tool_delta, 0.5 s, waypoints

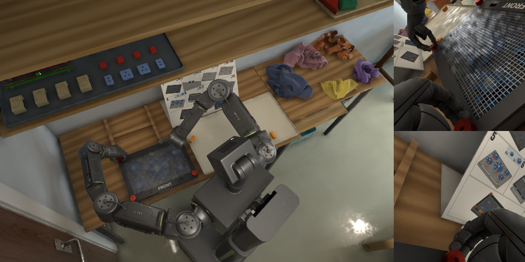R -46 1310 657, 0 100 0, 9 0 100, 17, tips 13 25 104, 20 54 105, 5 55 105, -9 36 47, -18 35 43. L -328 1309 529, 0 100 0, -91 0 -42, 18, tips 12 -25 104, 20 -54 105, 6 -56 105, -9 -36 47, -18 -35 43. Base. Camera 1362, 4 88 47, 100 -4 0

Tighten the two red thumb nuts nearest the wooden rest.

R499500496500500486504t500497500i500501500m500501500r500500500l500500500 L500499497500500486504t500502500i500497500m500498500r500501500l500500500 B500500500
